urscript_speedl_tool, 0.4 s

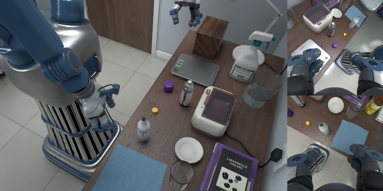R -101 577 386, 42 91 -3, -3 -1 -100, 61, tips 0 -43 116, 15 41 118, -15 41 118. L 179 531 824, -7 78 -63, -93 -29 -25, 59, tips 0 42 116, 15 -40 117, -15 -40 117. Camera 1631, 1 78 62, 100 -1 0

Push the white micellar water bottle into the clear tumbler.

speedl(in_tool([0.004, -0.032, 0.073, -0.58, -0.16, -0.07]), a=5) # right
rq_move(169) # right
set_thumb([0.000, 0.025, -0.007]) # right
set_index([0.000, -0.021, -0.005]) # right
set_middle([0.000, -0.021, -0.005]) # right
speedl(in_tool([0.030, 0.039, 0.083, -0.02, -0.28, -0.61]), a=5) # left
rq_move(162) # left
set_thumb([0.000, -0.008, 0.000]) # left
set_index([0.000, 0.006, 0.000]) # left
set_middle([0.000, 0.006, 0.000]) # left
